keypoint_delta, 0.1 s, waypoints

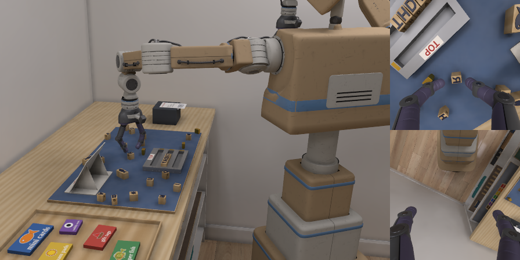R 367 278 1664, 0 100 0, -95 0 -30, 126, tips 0 -74 146, 0 74 147. L -212 572 1361, 1 100 0, -73 1 -68, 34, tips 0 25 146, 0 -25 147. Base. Camera 629, 1 35 94, 100 -2 0

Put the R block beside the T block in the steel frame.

R501500500i500500500 L496501501496499496501500505t500500500i500500500 B500500500
